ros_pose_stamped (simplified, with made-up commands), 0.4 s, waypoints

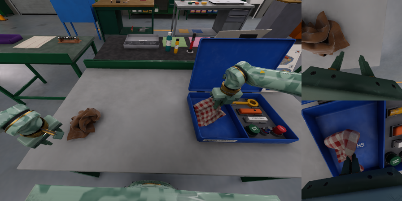R 488 -333 107, 0 -6 -100, 2 -100 6, 4. L 305 441 84, 11 21 -97, -90 43 -1, 46. Base. Head 2 50. Camera 137 3 565, 64 2 -77, 4 -100 0
right_pose: {position: {x: 0.4875, y: -0.3332, z: 0.1069}, orientation: {x: 0.999, y: 0.011, z: 0.001, w: 0.031}}
right_gripper: {position: 0.0038}
left_pose: {position: {x: 0.3052, y: 0.4415, z: 0.0839}, orientation: {x: -0.529, y: 0.840, z: 0.062, w: 0.105}}
left_gripper: {position: 0.0459}
base: {forward: 0.0000, left: 0.0000, turn_left: 0.000}
head: {pan: 0.036, tilt: 0.878}

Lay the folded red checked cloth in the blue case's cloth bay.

right_pose: {position: {x: 0.4892, y: -0.3782, z: 0.0619}, orientation: {x: 0.999, y: 0.010, z: 0.002, w: 0.036}}
right_gripper: {position: 0.0051}
left_pose: {position: {x: 0.3051, y: 0.4412, z: 0.0847}, orientation: {x: -0.529, y: 0.840, z: 0.062, w: 0.105}}
base: {forward: -0.0001, left: 0.0000, turn_left: 0.000}
